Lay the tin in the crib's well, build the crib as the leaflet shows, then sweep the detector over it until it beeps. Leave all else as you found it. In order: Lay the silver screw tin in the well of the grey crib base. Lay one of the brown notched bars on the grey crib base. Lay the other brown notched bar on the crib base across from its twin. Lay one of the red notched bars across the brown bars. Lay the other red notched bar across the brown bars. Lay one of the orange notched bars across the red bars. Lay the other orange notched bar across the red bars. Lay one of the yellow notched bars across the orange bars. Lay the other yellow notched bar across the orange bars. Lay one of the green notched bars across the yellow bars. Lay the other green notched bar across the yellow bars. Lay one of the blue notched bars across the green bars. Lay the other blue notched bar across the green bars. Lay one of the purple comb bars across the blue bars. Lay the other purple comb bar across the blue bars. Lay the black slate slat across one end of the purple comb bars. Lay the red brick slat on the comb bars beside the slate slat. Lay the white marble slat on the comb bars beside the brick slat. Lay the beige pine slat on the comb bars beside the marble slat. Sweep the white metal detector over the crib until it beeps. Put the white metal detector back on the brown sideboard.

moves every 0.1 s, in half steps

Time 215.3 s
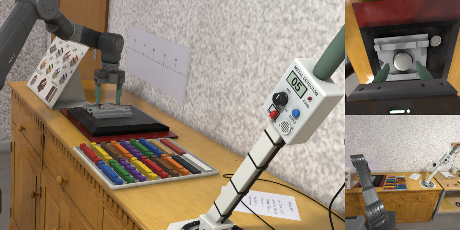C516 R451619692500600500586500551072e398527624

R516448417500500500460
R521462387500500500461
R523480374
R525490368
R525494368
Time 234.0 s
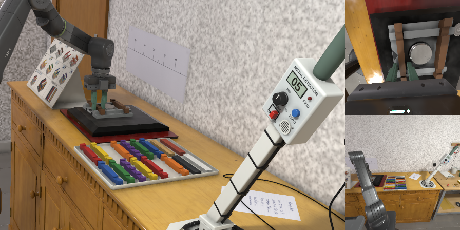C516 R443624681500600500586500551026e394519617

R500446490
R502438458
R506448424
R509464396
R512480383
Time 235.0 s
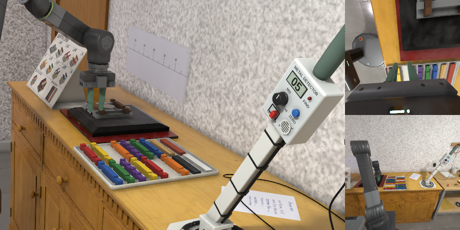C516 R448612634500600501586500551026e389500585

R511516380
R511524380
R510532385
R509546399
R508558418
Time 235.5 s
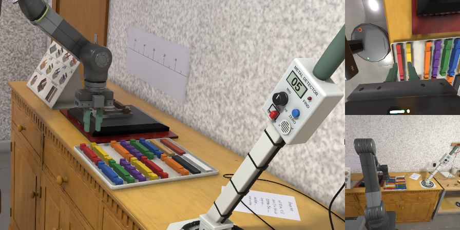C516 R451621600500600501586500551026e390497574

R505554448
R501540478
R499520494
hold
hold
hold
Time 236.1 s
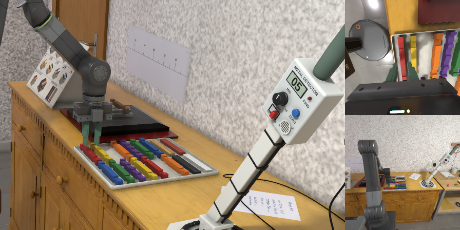C516 R451629596500600500586500551026e396499576

hold
hold
R499500502
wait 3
R498510499
R498522499
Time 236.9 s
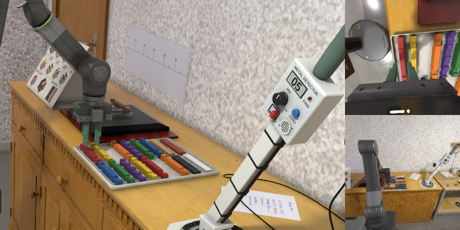C516 R451630596500600500586500551026e396499576

R500532500
R500534500
R498528499
R498518499500500500484
R498508499
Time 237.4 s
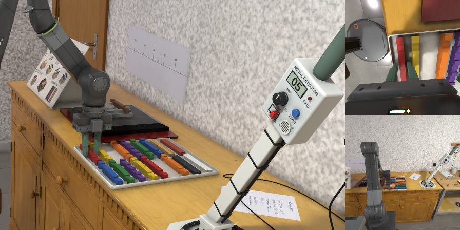C516 R451638596500600500586500551026e402502580

hold
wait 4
R498498499500500500493
hold
hold
R498476499
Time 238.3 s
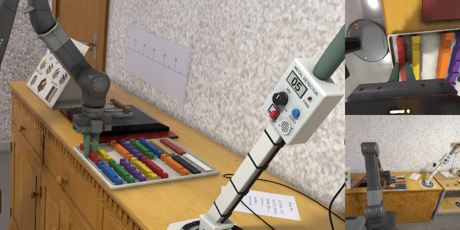C516 R451638596500600500586500551015e402502580

R498450503
R496426525501508498500
R495416552500518500500
R493428578500532500500
R493448598500546500500
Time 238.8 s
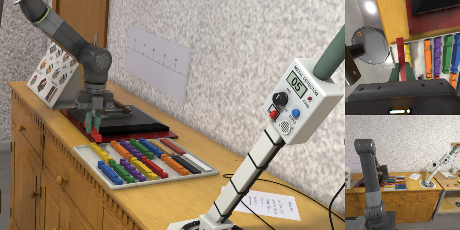C516 R450620606500600500592500538015e390497576

R492462610500552500500
R490470611502552501500
R490476611502552501500
R491480614502554501500
R491484614500554500500
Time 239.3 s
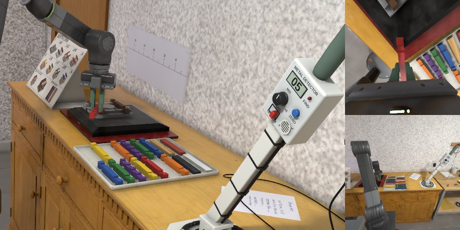C516 R448612637500600500599500489015e390501588

R491486614501552498500
R491490614503552500500
R491492614503554500500
R491496614502554501500
R491498614502552501500
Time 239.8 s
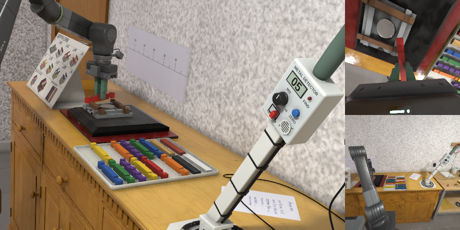C516 R446610669500600499582500442015e392510606

R492504612501552498500
R492508612501550498500
R490516608503540500500
R493524598503528500500
R495528566503514500500
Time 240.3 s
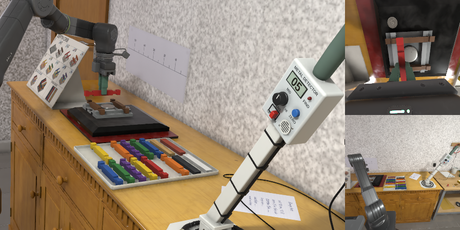C516 R444613700500600499552499415015e395527626

R497526533
R498512509
R500502500500500500500
hold
hold
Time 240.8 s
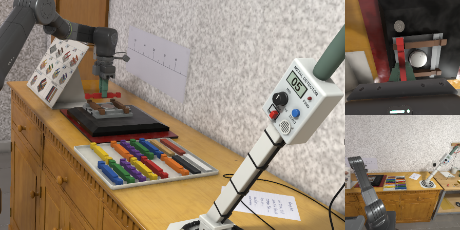C516 R444617704500600500551500414015e395531630

hold
hold
R499498494
R499496494
R501496496
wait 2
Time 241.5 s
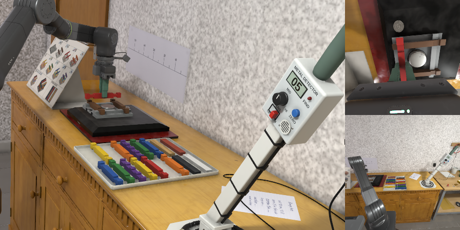C516 R444617704500600500551500414015e395531630

hold
R497506498
R497512498
R500514497
R501512498
R500510497
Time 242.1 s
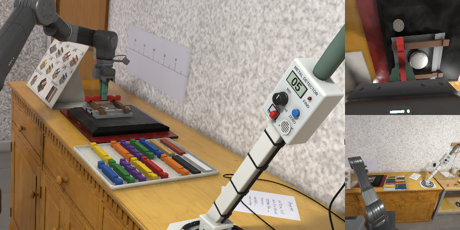C516 R444620704500600500551500414015e395532630

R500508497
R500506497
R500504497
hold
hold
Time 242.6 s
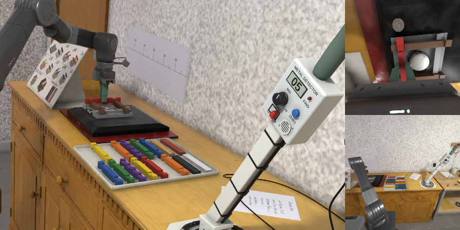C516 R444622704500600500551500414015e396532631

hold
R498498499500500500511
hold
hold
hold
hold
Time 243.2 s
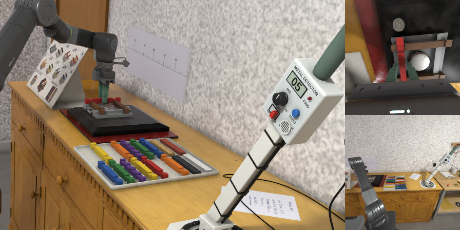C516 R444622704500600500551500414026e396533631

hold
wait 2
R498472496
R503448490
R517440458500494500500
R535450421500486500500
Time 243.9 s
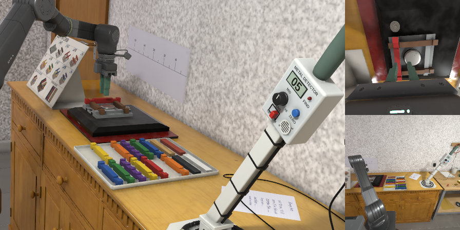C516 R446613698500600500554500416026e395528627

R547464395500474500500
R553480385500462500500
R556490381500454500500
R554494383500454500500
R553494382500454500500
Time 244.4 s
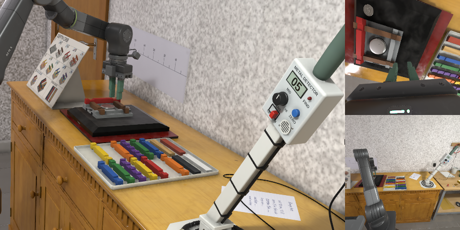C516 R461609667500600501581500442026e400515609

R554496380498454499500
R554500380498454499500
R554502383500454500500
R554504383499454502500
R556506381498454499500
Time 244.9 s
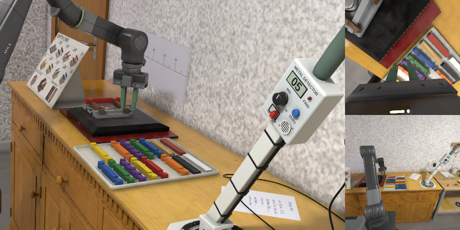C516 R476610635500600501598501482026e405509593

R556508381498454499500
R553510382498454499500
R553516385498454499500
R553520385498454499500
R553526385500454500500
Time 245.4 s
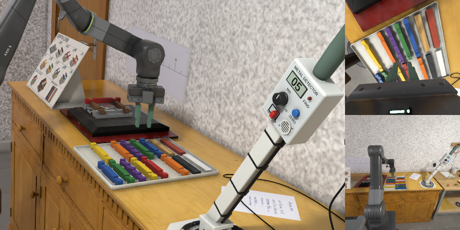C516 R491614603500600500597500525026e414508581

R551532388500456500500
R546544397498460499500
R540554412498468499500
R525550444498482499500
R511540473
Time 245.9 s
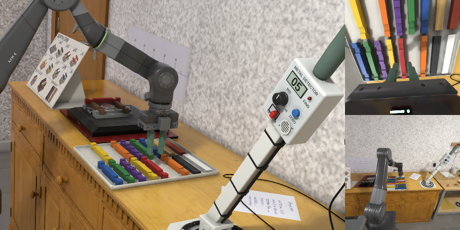C516 R502627581499600500586500551026e426514573

R500522493
hold
hold
hold
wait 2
R498498503
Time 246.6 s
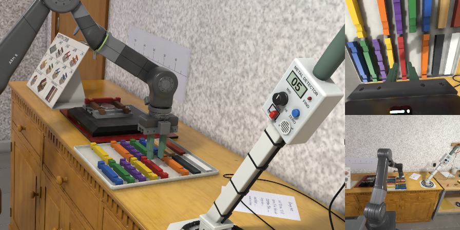C516 R502629580500600500586500551026e428515573

hold
hold
R497500500
hold
R497504500
R497514500
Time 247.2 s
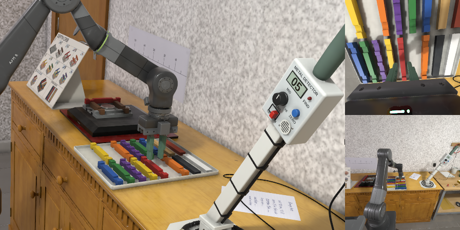C516 R502630581500600500586500551026e428515574

R498526499
R498534499
R498532499
R497522500
R497514500501498498484
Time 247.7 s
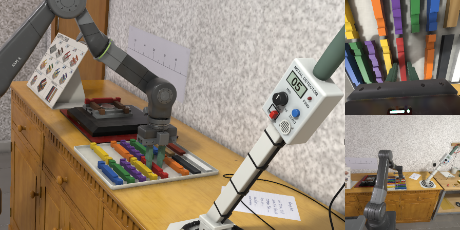C516 R502637581500600500586500551026e431519575

hold
R498498499500500500500
hold
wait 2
R499498502500500500493
hold
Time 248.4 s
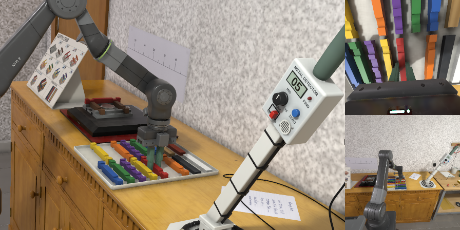C516 R502638581500600500586500551015e432519575

hold
hold
R498476499
R496450502500502500500
R486426522500508500500
R475416549500516500500
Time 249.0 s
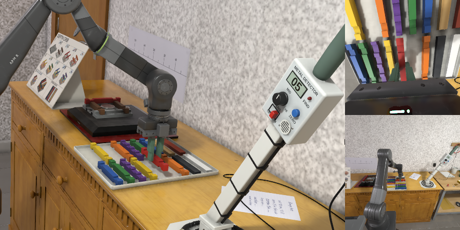C516 R502631581500600500587500550015e427515574

R464426576500532500500
R457446593500546500500
R452462602500552500500
R451468606500554500500
R451474606502554501500
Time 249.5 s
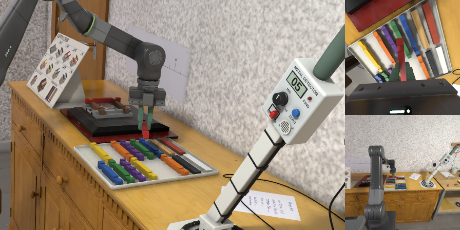C516 R490614608501600499600500509015e414509582

R451478606502552501500
R450484608502552501500
R449488609500554500500
R450490608501554498500
R449492607503552500500
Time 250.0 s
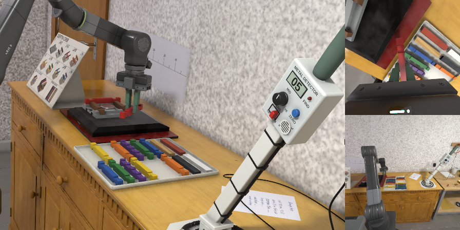C516 R477610638501600499592499460015e406509594

R451494606502552501500
R450500608502554501500
R450504608502554501500
R450508605501550498500
R453516600500540500500
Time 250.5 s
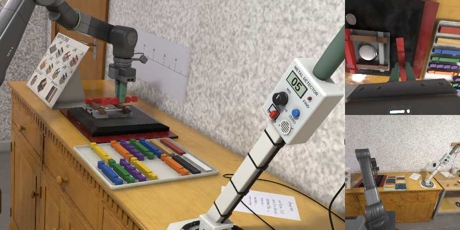C516 R463611668500600499562499421015e402515608

R458524591502528501500
R470528562503514500500
R484526531
R496514509
hold
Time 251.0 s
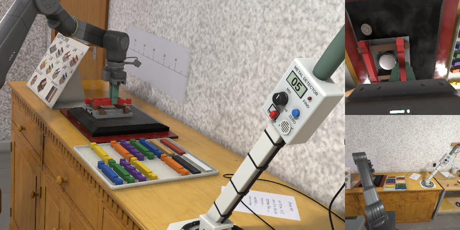C516 R457617683501600500551500414015e401522618

hold
R498498496
hold
R500504497
R500512497
R500514497
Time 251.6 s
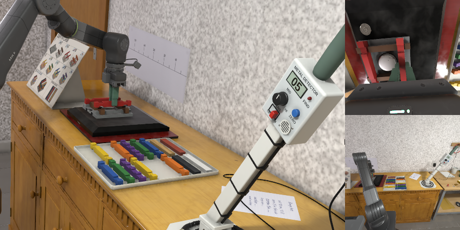C516 R457619683500600500551500414015e401523618

R500512497
R500508497
R500506497
R500506497
R500504497
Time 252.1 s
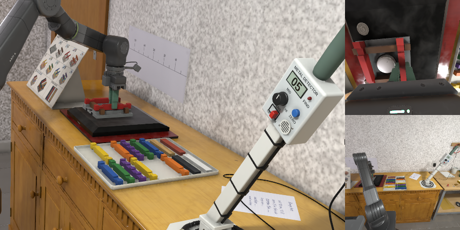C516 R457622683501600500551500414015e401523619

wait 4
R498498496
R499498494
hold
hold
hold
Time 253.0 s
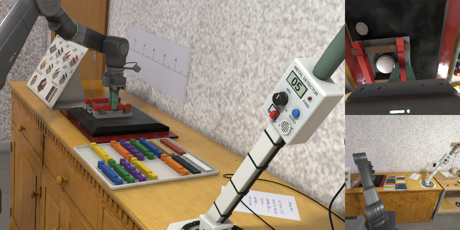C516 R457622682501600500551500414015e401523619

R500498497500500500511
hold
hold
hold
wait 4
R500472497
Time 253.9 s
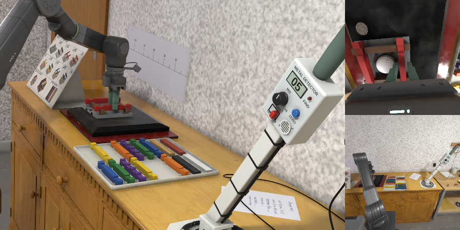C516 R457622682500600500551500414026e401523619

R502446491
R506438462500490500500
R515448431500476500500
R520464415500462500500
R521482410499450502500
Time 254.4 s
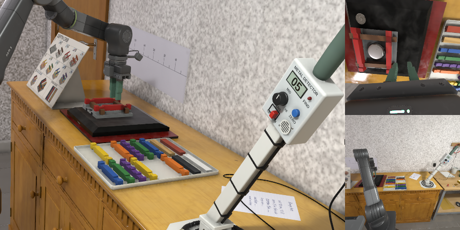C516 R460609670501600501565500424026e400515609

R520492412499446502500
R520496412500444500500
R521498410500444500500
R521502410498444499500
R520508412498444499500
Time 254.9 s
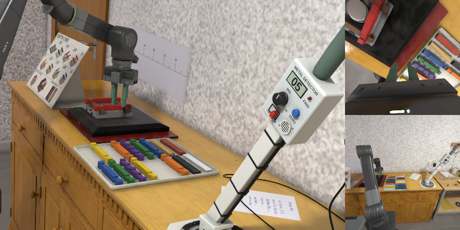C516 R466609644500600500596500472026e400508596

R520510412500444500500
R521514413500444500500
R518520413498444499500
R519526416498446499500
R519532419500446500500
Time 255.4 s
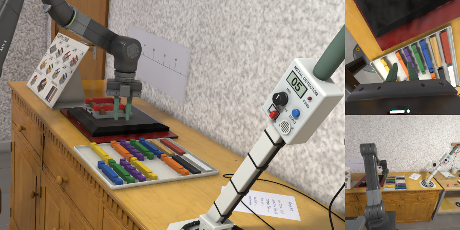C516 R472615621500600500597500524026e403505586

R516548427500446500500
R512558439498452499500
R508554460498470499500
R502542481
R499522494500498500500
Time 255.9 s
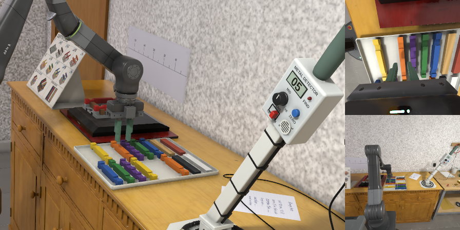C516 R474628609500600500586500551026e410507585

hold
hold
hold
R498500499
R498506499
R498516499
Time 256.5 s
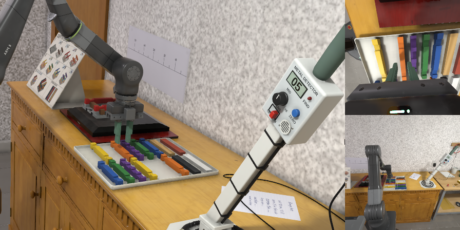C516 R475630609500600500586500551026e411508585

R498526499
R498534499
R497532500
R497522500
R500512500501500498484
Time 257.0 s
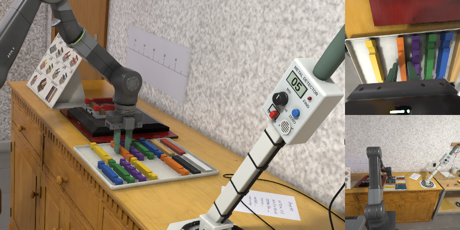C516 R474637610500600500586500551026e414511588

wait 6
R498498499500500500493
hold
hold
hold
hold
R497500500
hold
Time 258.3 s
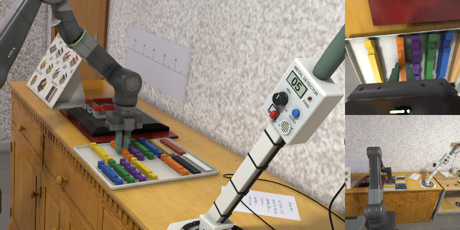C516 R475638610500600500586500551015e415511588

hold
hold
R498476499
R498450503
R496420522
R492406547
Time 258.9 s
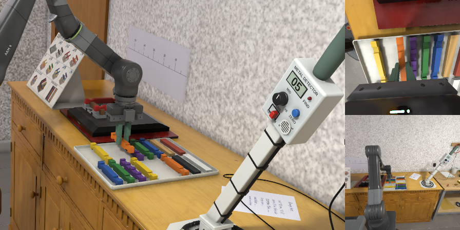C516 R474628612500600501586499551015e410508586

R486414577
R483434605
R482452619
R479462623
R479472623
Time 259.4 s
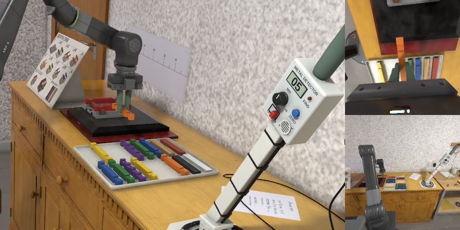C516 R470611640500600500586500551015e403508594

R480478625
R480484625
R478490627
R478496627
R480504625
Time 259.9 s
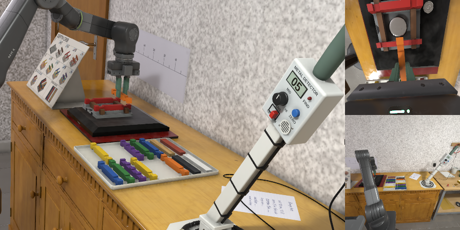C516 R465607675500600500586500551015e403519612

R482514619
R483524608
R487530573
R494528538
R499516512
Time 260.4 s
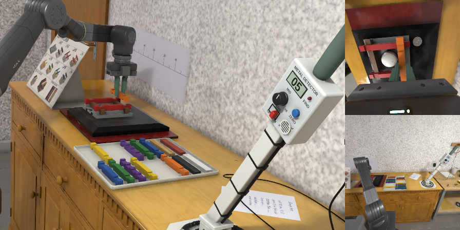C516 R461614699500600500586500551015e404535629

hold
hold
hold
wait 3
R501496496
hold
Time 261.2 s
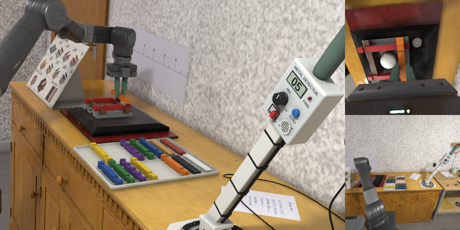C516 R461615700500600500586500551015e404535629

hold
R498498496
hold
R500502497
R500510497
R501514496
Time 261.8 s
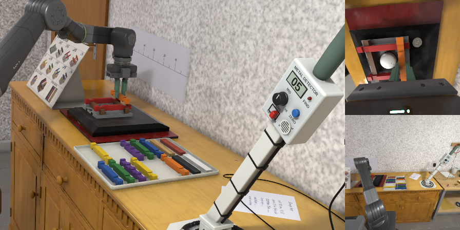C516 R461616699500600500586500551015e404535629

R501512496
R500510497
R498510499
R500508497
R500504497
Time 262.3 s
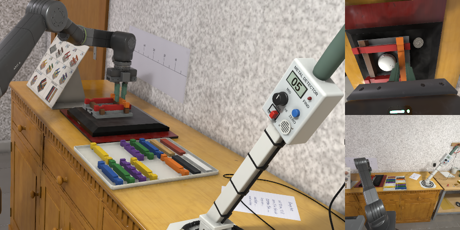C516 R461619699500600500586500551015e405536629

R500502497
hold
hold
R498500496500500500511
hold
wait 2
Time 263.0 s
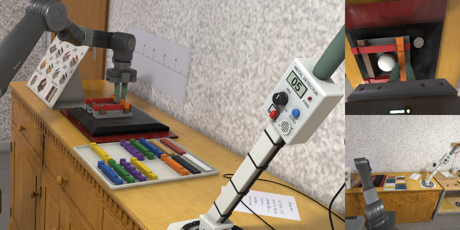C516 R461620699500600500586500551021e405536629

hold
hold
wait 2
R498470499
R503446492
R520440457
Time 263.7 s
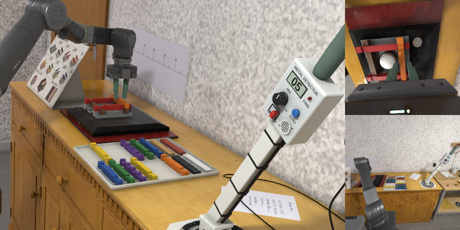C516 R461614699500600500586500551026e404534628

R539450419
R553464395
R558480385
R559492384
R558494381
